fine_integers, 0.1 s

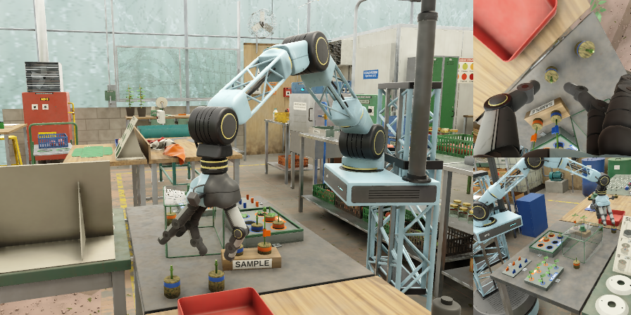R 588 644 99, 0 0 -100, 88 -47 0, 45, tips 0 -36 176, 30 123 159, 0 33 178, -30 121 160. Base. Camera 549 1517 451, -1 -99 -16, -100 1 -1
58780,64373,9908,-26946,-16148,21,4534,0,-3565,17597,3034,12286,15870,0,3299,17836,-3034,12144,15991,0,0,0

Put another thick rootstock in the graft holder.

58706,64347,8676,-26947,-16147,21,4257,0,-3365,17597,3034,12535,15628,0,3199,17836,-3034,12444,15691,13,0,-3
